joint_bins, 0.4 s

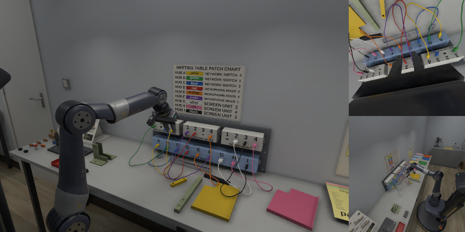R joints 17 17 66 9 67 -17, 572 -121 275, 52 -1 -85, 1 100 -1, 28. Torso joints 337. Base. Camera -267 -582 640, 85 44 -29, 46 -89 -1

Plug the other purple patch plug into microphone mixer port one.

done
